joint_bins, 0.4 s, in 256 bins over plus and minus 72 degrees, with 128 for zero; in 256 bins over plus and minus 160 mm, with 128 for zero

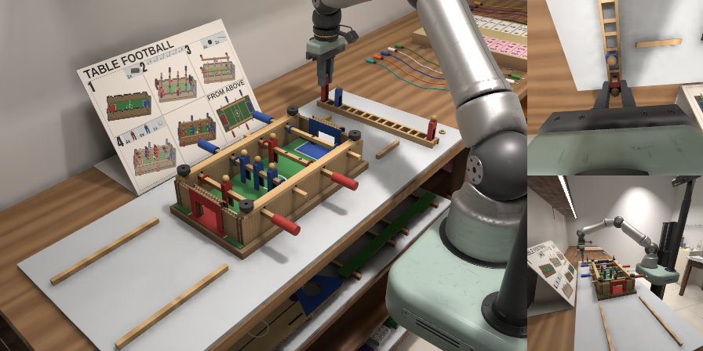R joints 36 50 19 66 -16 67 -16, 628 -287 87, 0 0 -100, 2 100 0, 19. Torso joints 429. Base. Camera -186 817 715, 57 -59 -57, -74 -67 -4

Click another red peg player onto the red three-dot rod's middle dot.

126 109 130 139 132 136 133 0 128 128 128 128
